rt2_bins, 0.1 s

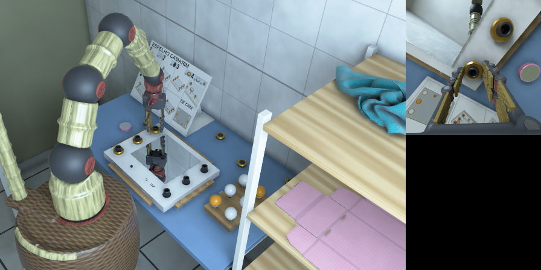R 636 56 61, 1 0 -100, -23 97 0, 42. Base. Camera -645 -665 1307, 70 27 -66, 40 -92 5

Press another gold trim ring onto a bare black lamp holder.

0 128 128 126 128 128 128 192 128 128 128
